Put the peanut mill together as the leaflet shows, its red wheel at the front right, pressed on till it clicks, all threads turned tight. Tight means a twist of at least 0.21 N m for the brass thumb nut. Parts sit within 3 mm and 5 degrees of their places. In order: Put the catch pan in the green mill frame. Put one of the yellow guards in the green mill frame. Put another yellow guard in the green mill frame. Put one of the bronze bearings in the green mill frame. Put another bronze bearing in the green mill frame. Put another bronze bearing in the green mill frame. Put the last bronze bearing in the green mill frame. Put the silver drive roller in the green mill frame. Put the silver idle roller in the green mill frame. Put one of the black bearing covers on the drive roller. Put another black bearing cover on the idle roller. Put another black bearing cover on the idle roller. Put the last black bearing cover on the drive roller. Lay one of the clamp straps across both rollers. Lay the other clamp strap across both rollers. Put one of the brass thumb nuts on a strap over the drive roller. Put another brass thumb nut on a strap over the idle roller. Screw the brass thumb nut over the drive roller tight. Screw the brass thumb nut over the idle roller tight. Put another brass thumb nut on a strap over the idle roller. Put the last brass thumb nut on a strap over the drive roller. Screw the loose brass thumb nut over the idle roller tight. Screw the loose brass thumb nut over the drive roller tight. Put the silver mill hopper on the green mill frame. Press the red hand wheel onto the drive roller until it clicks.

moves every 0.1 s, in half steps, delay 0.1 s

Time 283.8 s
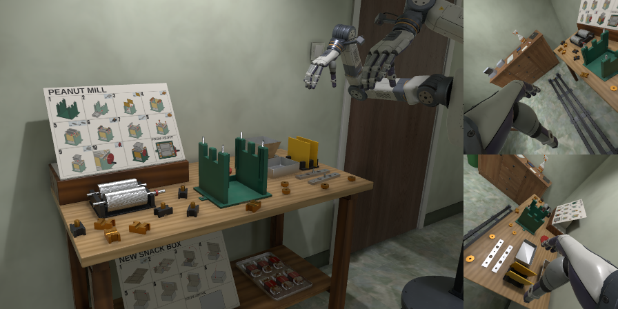C516 R592538622500600500415500447096t515488623i521606624m504606625r487607622l472604602e651545682 L599525501500600500585500553096t515512623i521394624m504394625r487393622l472396602e685511473

hold
B500500498
B500500493
B500500486
B500500479
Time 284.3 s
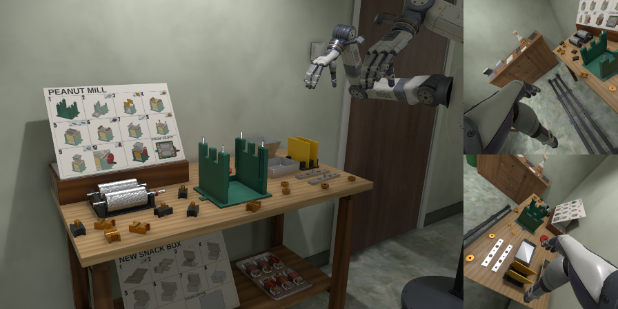C516 R593538624500600500414500449096t515488623i521606624m504606625r487607622l472604602e651545683 L598525502500600500586500552096t515512623i521394624m504394625r487393622l472396602e684511473

B500500472
B500500464
B500500458
B500500452
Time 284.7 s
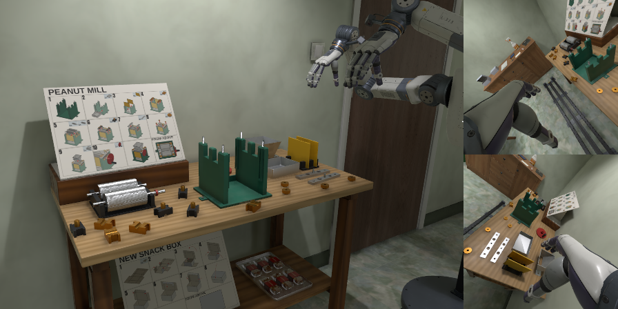C516 R598538637500600500410500456096t515488623i521606624m504606625r487607622l472604602e660545690 L593525515500600500590500544096t515512623i521394624m504394625r487393622l472396602e677511478

B500500447
B500500440
B500500435
B500500431
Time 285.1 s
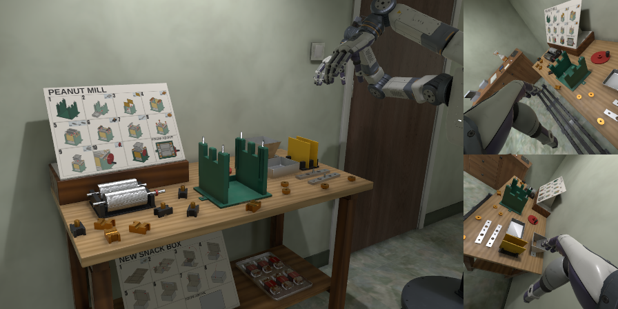C516 R611538659500600500404500471096t515488623i521606624m504606625r487607622l472604602e680545700 L586525539500600500596500529096t515512623i521394624m504394625r487393622l472396602e663511489

B500500426
B500500422
B500500420
B500500417
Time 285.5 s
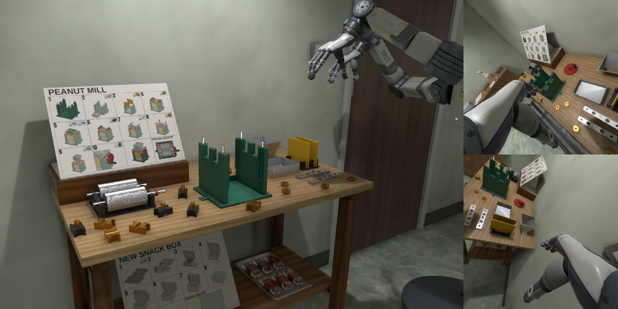C516 R636538688500600500400500496096t515488623i521606624m504606625r487607622l472604602e717546711 L583525578500600500600500504096t515512623i521394624m504394625r487393622l472396602e644511512

B500500415
B500500414
B500500412
B500500413
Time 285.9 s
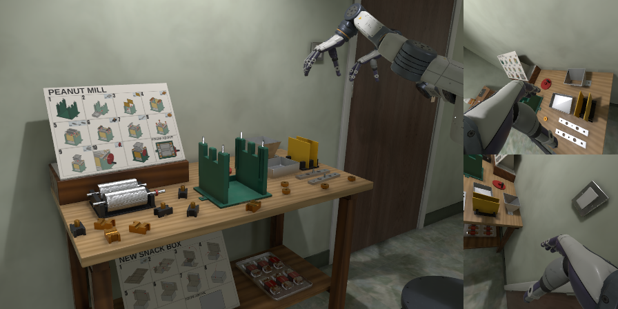C516 R669538710500600500402500521096t515488623i521606624m504606625r487607622l472604602e752546712 L589525617500600500598500479096t515512623i521394624m504394625r487393622l472396602e632511538

B500500412
B500500415
B500500415
B500500418
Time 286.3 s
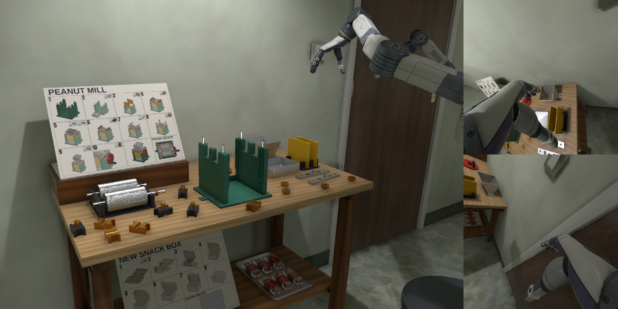C516 R701538722500600500409500542096t515488623i521606624m504606625r487607622l472604602e779546707 L603525649500600500591500458096t515512623i521394624m504394625r487393622l472396602e628511559

B500500419
B500500422
B500500427
B500500432
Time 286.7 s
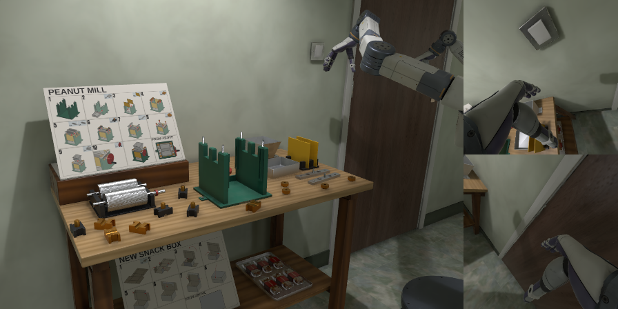C516 R737538726500600500421500562096t515488623i521606624m504606625r487607622l472604602e810546694 L625525678500600500579500438096t515512623i521394624m504394625r487393622l472396602e628511585

B500500436
B500500442
B500500447
B500500453
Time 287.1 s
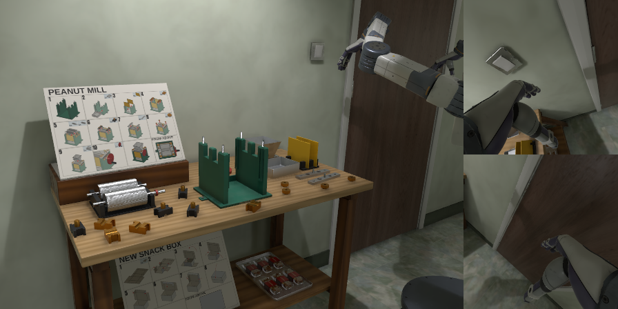C516 R768538724500600500435500576096t515488623i521606624m504606625r487607622l472604602e836546675 L649525698500600500565500424096t515512623i521394624m504394625r487393622l472396602e634511610

B500500459
B500500466
B500500473
B500500481
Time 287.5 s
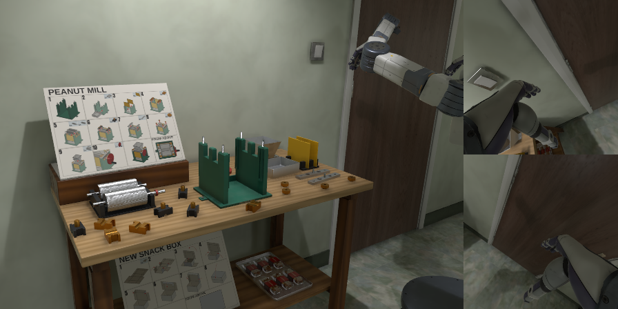C516 R784538720500600500444500583096t515488623i521606624m504606625r487607622l472604602e846545664 L662525707500600500557500417096t515512623i521394624m504394625r487393622l472396602e638511620

B500500488
B500500494
B500502498
B500507500
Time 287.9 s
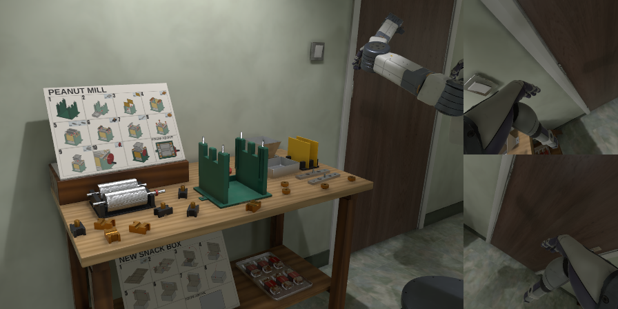C516 R787538719500600500446500584096t515488623i521606624m504606625r487607622l472604602e848545662 L665525709500600500555500416096t515512623i521394624m504394625r487393622l472396602e640511623

B500513500
B501520500
B501525500
B500531500
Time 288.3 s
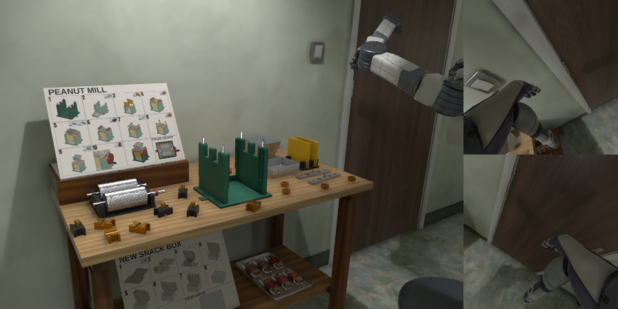C516 R781538715500600500445500584096t515488623i521606624m504606625r487607622l472604602e842545658 L659525705500600500555500416096t515512623i521394624m504394625r487393622l472396602e633511619

B500536500
B501541500
B502545500
B501550500
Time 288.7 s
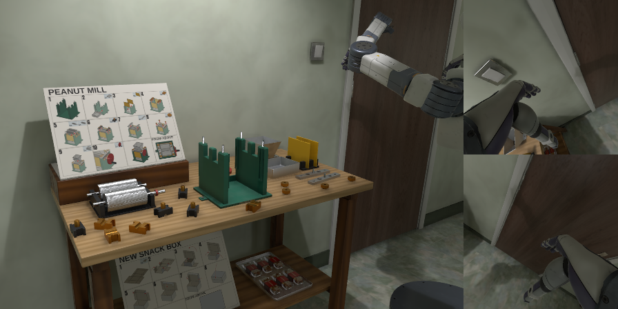C516 R767538706500600500445500584096t515488623i521606624m504606625r487607622l472604602e827545649 L645525696500600500555500416096t515512623i521394624m504394625r487393622l472396602e619511610

B501554499
B502559499
B501562500
B501565500
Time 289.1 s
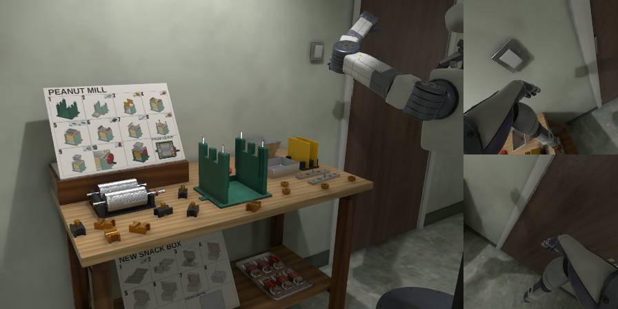C516 R749538695500600500446500584096t515488623i521606624m504606625r487607622l472604602e813545640 L627525685500600500554500416096t515512623i521394624m504394625r487393622l472396602e604511601

B502568500
B502571500
B501574500
B501575499
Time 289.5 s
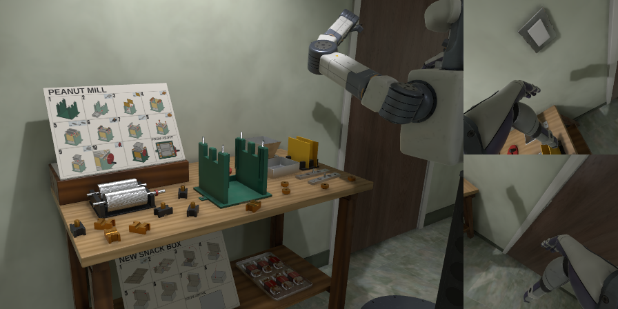C516 R724538680500600500446500584096t515488623i521606624m504606625r487607622l472604602e789545625 L603525670500600500554500416096t515512623i521394624m504394625r487393622l472396602e580511586

B502577499
B502576500
B501577500
B501577500
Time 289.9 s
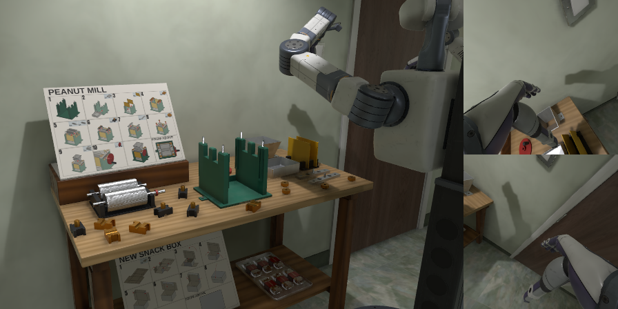C516 R694538661500600500446500584096t515488623i521606624m504606625r487607622l472604602e755545603 L572525651500600500554500416096t515512623i521394624m504394625r487393622l472396602e546511565

B502576499
B502576499
B501574500
B501571500
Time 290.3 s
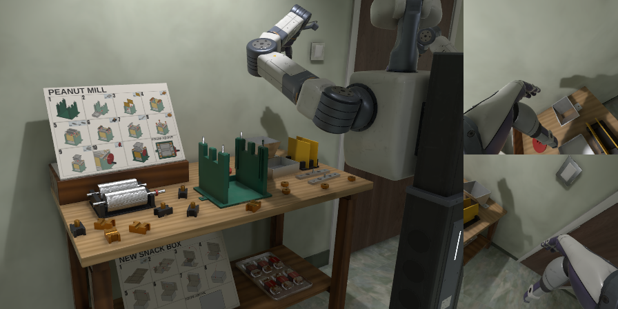C516 R670538646500600500446500584096t515488623i521606624m504606625r487607622l472604602e734545591 L548525636500600500554500416096t515512623i521394624m504394625r487393622l472396602e526511552

B501569500
B501566500
B502564500
B501561499
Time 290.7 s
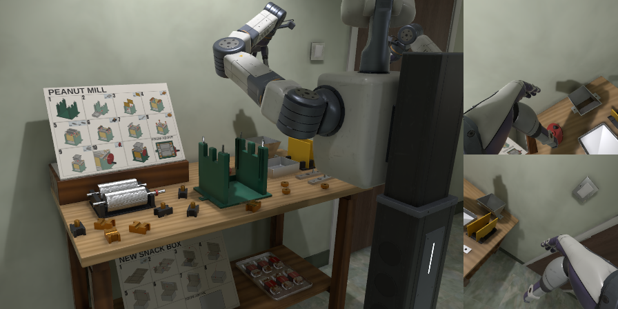C516 R646538630500600500446500584096t515488623i521606624m504606625r487607622l472604602e710545575 L524525621500600500554500416096t515512623i521394624m504394625r487393622l472396602e501511537

B500556499
B501552500
B501548500
B501543500
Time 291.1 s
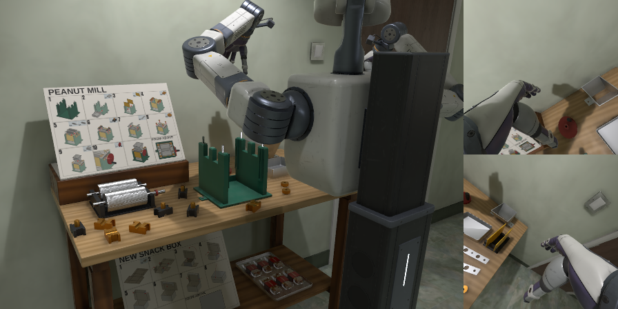C516 R624538617500600500446500584096t515488623i521606624m504606625r487607622l472604602e685545560 L502525607500600500554500416096t515512623i521394624m504394625r487393622l472396602e476511522

B501538500
B500533500
B500527500
B501521500
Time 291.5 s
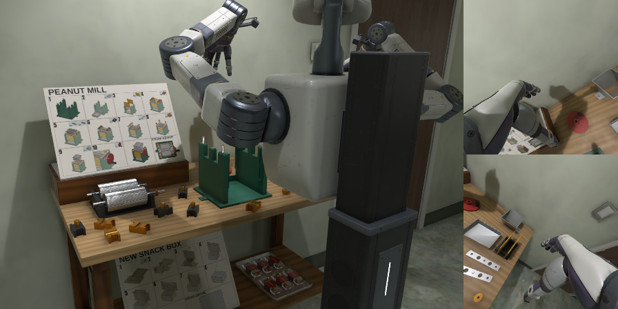C516 R613538610500600500446500584096t515488623i521606624m504606625r487607622l472604602e675545553 L491525601500600500554500416096t515512623i521394624m504394625r487393622l472396602e466511515

B501516500
B500510500
B500505500
hold
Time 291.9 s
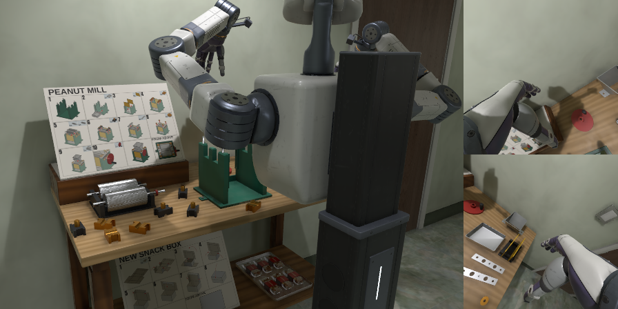C516 R607538607500600500446500584096t515488623i521606624m504606625r487607622l472604602e669545550 L486525598500600500554500416096t515512623i521394624m504394625r487393622l472396602e460511512

hold
hold
hold
hold
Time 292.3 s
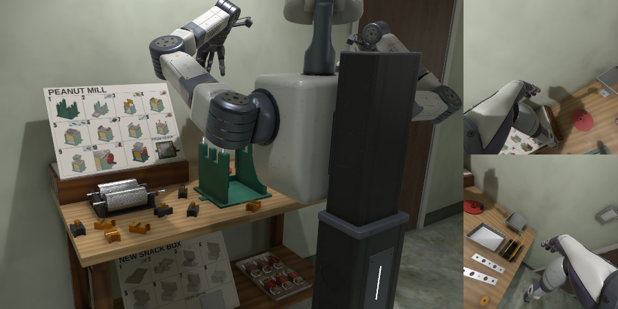C516 R608538607500600500446500584096t515488623i521606624m504606625r487607622l472604602e669545550 L486525598500600500554500416096t515512623i521394624m504394625r487393622l472396602e460511512

hold
hold
hold
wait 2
Re501498497 Le496498500
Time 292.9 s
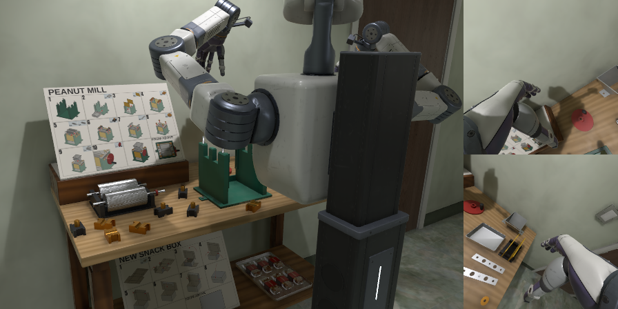C516 R608538607500600500446500584096t515488623i521606624m504606625r487607622l472604602e669545550 L486525598500600500554500416096t515512623i521394624m504394625r487393622l472396602e460511512

L500502500
R500502500e504496494 Le493494499
Re503496492 Le493492499
Re503492492 Le491488500
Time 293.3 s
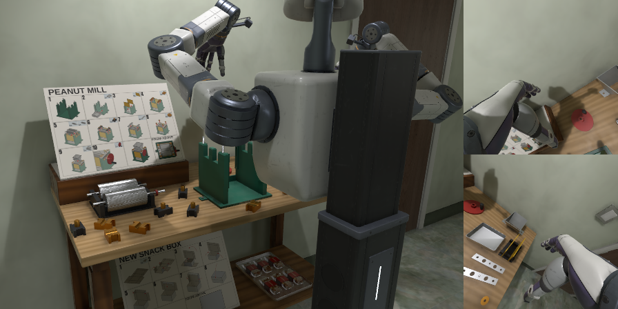C516 R608538607500600500446500584096t515488623i521606624m504606625r487607622l472604602e669545549 L486525598500600500554500416096t515512623i521394624m504394625r487393622l472396602e459510512

Re503492492 Le491490500
Re504490489 Le491490500
Re504490489 Le491488500
Re503488488 Le489486500
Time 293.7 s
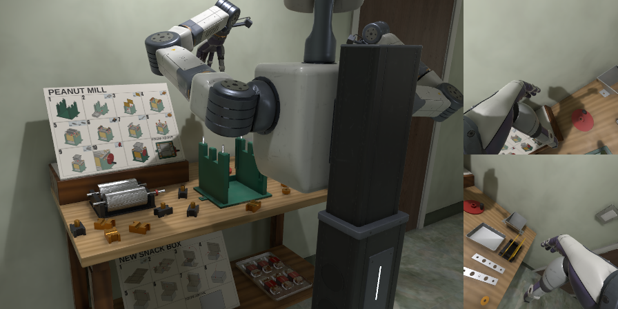C516 R608538607500600500446500584096t515488623i521606624m504606625r487607622l472604602e670543547 L486525598500600500554500416096t515512623i521394624m504394625r487393622l472396602e457507512

Re505488487 Le489486500
Re504486485 Le489484500
Re504484485 Le488484499
Re505482482 Le488482499
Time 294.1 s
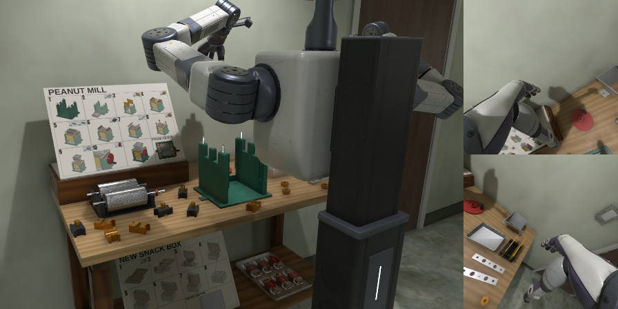C516 R608538607500600500446500584096t515488623i521606624m504606625r487607622l472604602e671540544 L486525598500600500554500416096t515512623i521394624m504394625r487393622l472396602e455504512

Re505482482 Le488482499
Re504480480 Le490480498
Re504480480 Le491480500
Re504478480 Le491480500
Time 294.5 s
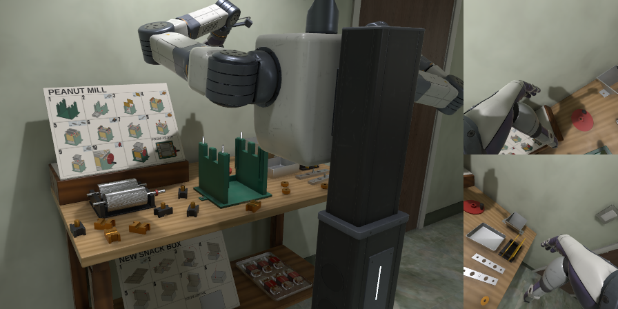C516 R608538607500600500446500584096t515488623i521606624m504606625r487607622l472604602e671537541 L486525598500600500554500416096t515512623i521394624m504394625r487393622l472396602e453501511

Re503478481 Le491480500
Re504476479 Le491480500
Re504474479 Le493478499
Re504474479 Le493480499
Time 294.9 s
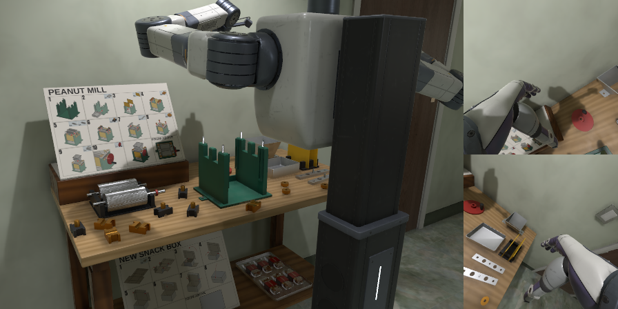C516 R608538607500600500446500584096t515488623i521606624m504606625r487607622l472604602e672531537 L486525598500600500554500416096t515512623i521394624m504394625r487393622l472396602e451496511

Re502474479 Le493480499
Re502472479 Le495478498
Re502470479 Le495476498
Re502468479 Le495478498
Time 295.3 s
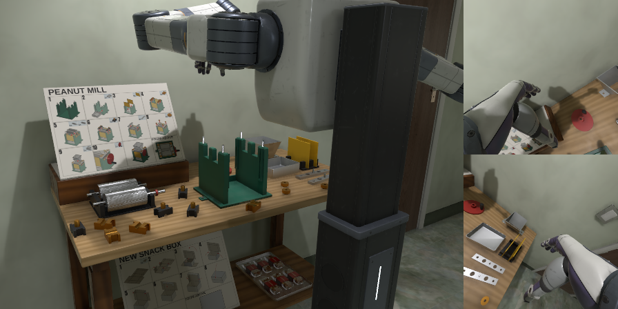C516 R608538607500600500446500584096t515488623i521606624m504606625r487607622l472604602e672525533 L486525598500600500554500416096t515512623i521394624m504394625r487393622l472396602e450492511

Re502466479 Le495478498
Re502466479 Le497476497
Re503464481 Le497476497
Re502466484 Le497478499
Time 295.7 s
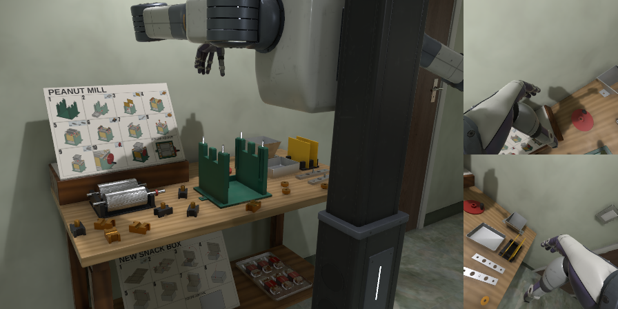C516 R608538607500600500446500584096t515488623i521606624m504606625r487607622l472604602e673518529 L486525598500600500554500416096t515512623i521394624m504394625r487393622l472396602e449487511

Re500468485 Le499480498
Re500466485 Le499478498
Re500464485 Le499476498
Re501462487 Le499476498
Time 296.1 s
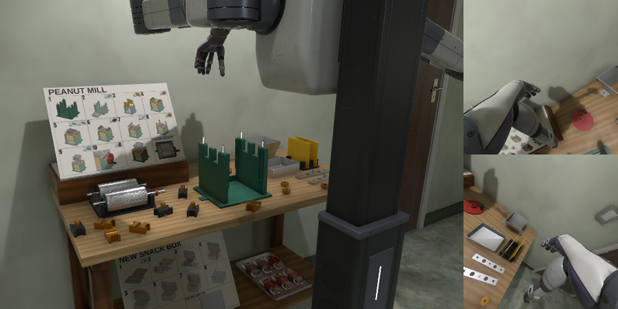C516 R608538607500600500446500584096t515488623i521606624m504606625r487607622l472604602e673511526 L486525598500600500554500416096t515512623i521394624m504394625r487393622l472396602e449483510

R499498498e501464487 Le499478498
Re500466489 Le501478497
Re500470489 Le501480497
Re499474492 Le502484499
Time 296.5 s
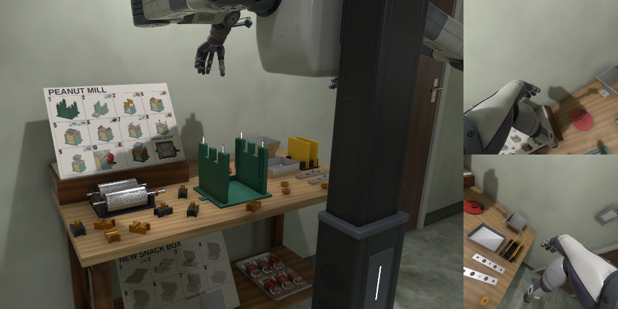C516 R608538607500600500446500584096t515488623i521606624m504606625r487607622l472604602e672505524 L486525598500600500554500416096t515512623i521394624m504394625r487393622l472396602e449479510

Re499478494 Le502486499
Re500480496 L500498500e502488499
Re500482496 L500498500e502488499
Re498484496 Le502490499
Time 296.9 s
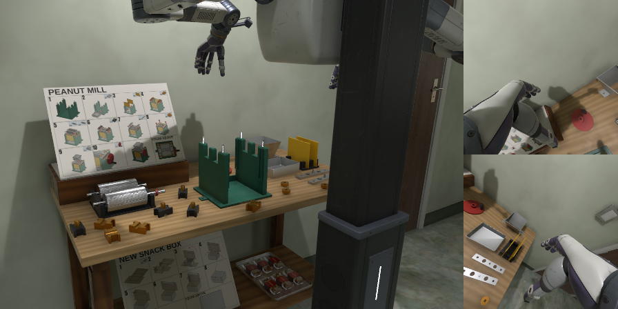C516 R608538607500600500446500584096t515488623i521606624m504606625r487607622l472604602e672500523 L486525598500600500554500416096t515512623i521394624m504394625r487393622l472396602e449476510

R500498500
Re499488498 Le500494500
hold
hold
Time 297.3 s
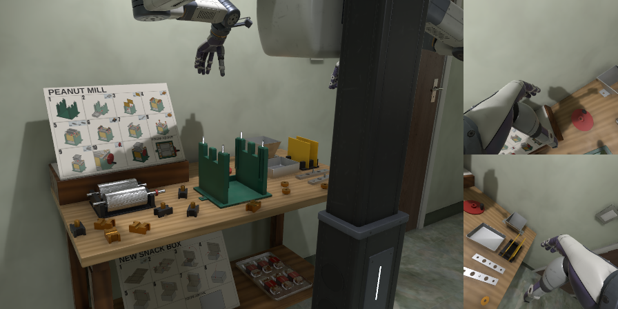C516 R608538607500600500446500584096t515488623i521606624m504606625r487607622l472604602e672497523 L486525598500600500554500416096t515512623i521394624m504394625r487393622l472396602e449474509

hold
hold
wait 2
Ri501500500r500487501l500497502
Ri502500500m501500500r500460494l502476507
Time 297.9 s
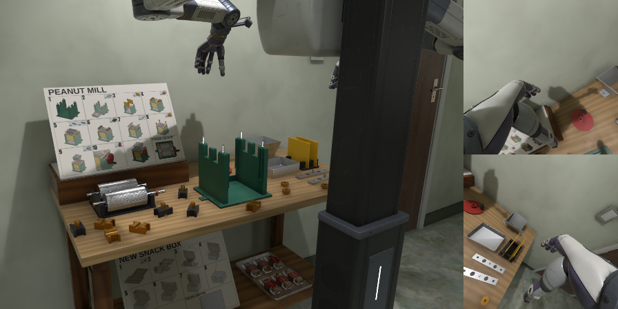C516 R608538607500600500446500584096t515488623i521606624m504606625r487606622l472604602e672497522 L486525598500600500554500416096t515512623i521394624m504394625r487393622l472396602e449475510

Ri502500500m502500500r502439468l506444494
Rm502500500r503450451l507439465
Rr502476457l504463454
Rr501495478l501491465
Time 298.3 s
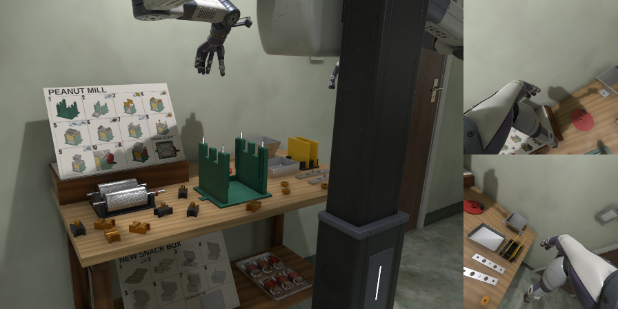C516 R608538607500600500446500584096t515488623i523606624m506606625r490540577l479538575e672497522 L486525598500600500554500416096t515512623i521394624m504394625r487393622l472396602e449475509

Rr500499494l500500488
Rt500502501i501497501m500498500r500500494l501501495
R497510503500492500500t500512501i500485501m500488500 L493502490500502500500
R493526508499482498500t500511501 L484506474500506500500
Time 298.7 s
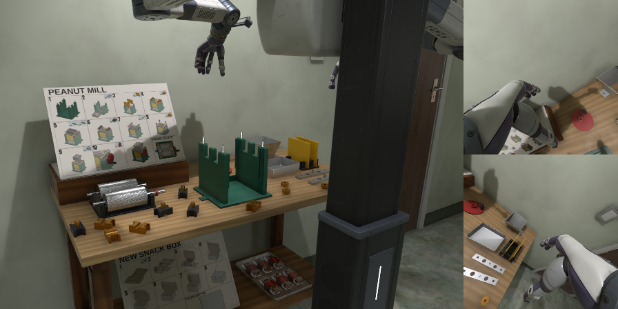C516 R608539607500600500445500583095t515492624i524600626m506603625r490540567l479539560e672497523 L486525597500600500554500416096t515512623i521394624m504394625r487393622l472396602e449475509

R480552514497470499500t500513501i500489500m500488500 L468514449500514500500
R464572516497460497500t500512500i500490500m500488500 L455522426500520500500e433506429
R446588516497458497500t500512500i500489500m500488500 L443528407500524500500e420504405
R435594512498462496500t500511500i500489500m500488500 L437530399499526498500e419502389
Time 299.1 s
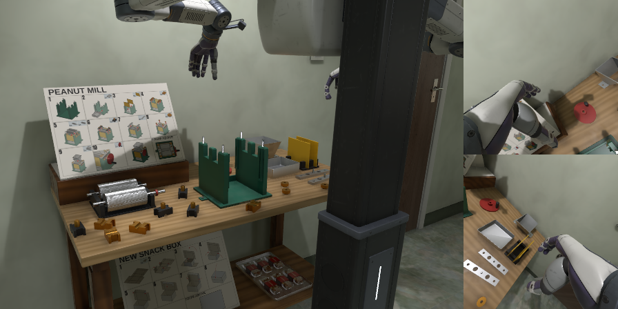C516 R601552610502600498426503567062t515508625i523583626m506586625r490540566l479539560e671492533 L478529584499600501543501410096t515512623i521394624m504394625r487393622l472396602e436476496

R427600509499470498500t500511500i500489500m500488500e456532564 L434534392499528498500
R420602508499474498500t500510500i500488500m500488500e436578544 L431532386500530500500
R410604505500474500500t500509500i500488500m500488500 L431532386500530500500
R405602503500476500500t500509500i500494500m500495500 L435530389497528499500
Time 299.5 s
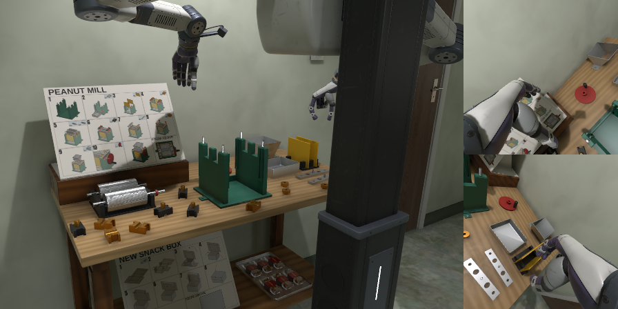C516 R586572612504600497414505551035t515520625i523569626m506571626r490540566l479539560e659504544 L464536562499600501524501403096t515512623i521394624m504394625r487393622l472396602e422476470

R405604503499476498500t500505500i500496500m500495500 L445528407497524499500
R407604503501474497500t500504500m500497500 L459520433500518500500
R413602506501468497500t500503499i500497499m500498499 L470516454500512500500
R418600508500458496500t501511497i500495498m500495498r500501498l500500498 L477512464499510498500
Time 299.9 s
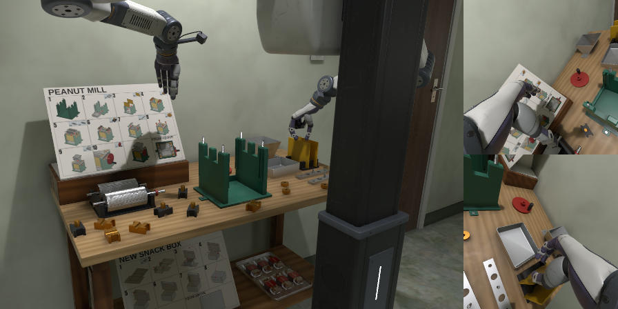C516 R570590612506600498407506537025t515526625i523565626m506566625r490540566l479539560e644517548 L456540548500600501511501401096t515512623i521394624m504394625r487393622l472396602e419476454

R434584510501446493500t500502500i500501500m500499500r500501500l500500499 L478510466499510498500
R456560509501436493500l500500501 L476510462500510500500
R483534510503430492500r500500501l500500501 L466516445500514500500
R504512509504428494500 L453522420500520500500e503476415
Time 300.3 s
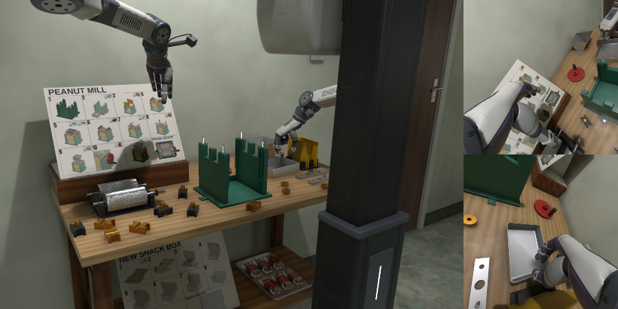C516 R558606615511599500401511499021t515529624i523565625m506565625r490541566l479539559e623525555 L451542541500600500504500400096t515512623i521394624m504394625r487393622l472396602e418475444

R517498508504430494500 L441528399500526500500
R523492507501434493500 L434530387500530500500
R519492507501444493500 L430534384500530500500
R513496505500460496500 L430532389500528500500
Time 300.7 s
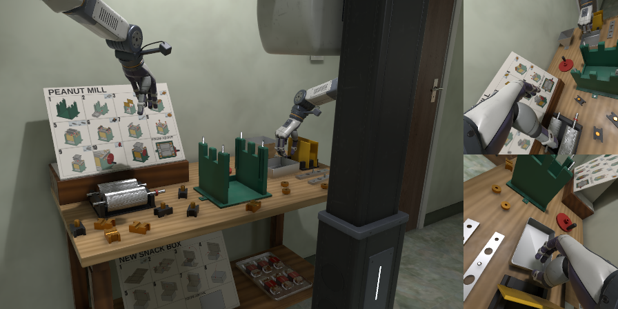C516 R562606617513599509414516451022t515528624i523566625m506565625r490540566l478539560e611521564 L437548518500600500484500401096t515512623i521394624m504394625r487393622l472396602e421469419

R509498505500474496500 L435532395500528500500
L441528404500528500500
L449524416500524500500
L463518438500518500500
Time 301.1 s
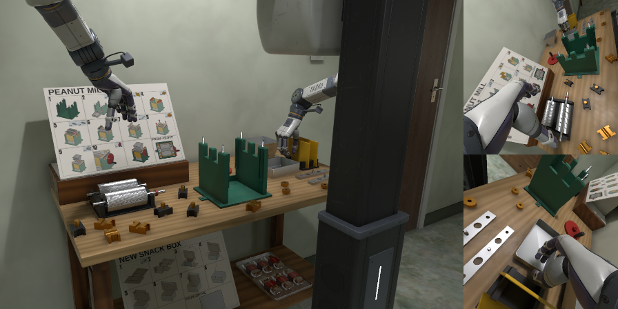C516 R563605617514598510421517441022t515528624i523566625m506565625r490540566l478539560e608520566 L426554500500600501468501405096t515512623i521394624m504394625r487393622l472396602e425466408

L475512459498512501500
L489506481
hold
hold
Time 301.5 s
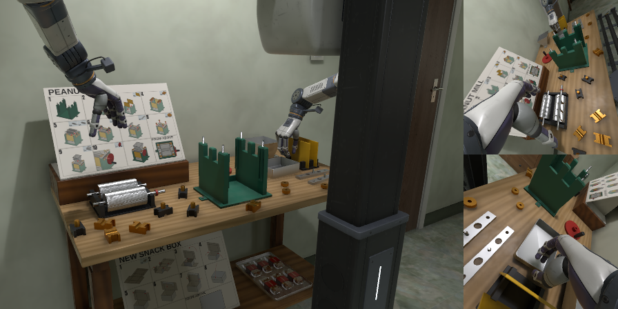C516 R563605617514598510421517441022t515528624i523566625m506565625r490540566l478539560e608520566 L421556493500600500462500408096t515512623i521394624m504394625r487393622l472396602e427465404

hold
R502514499
R503528501
R501542502
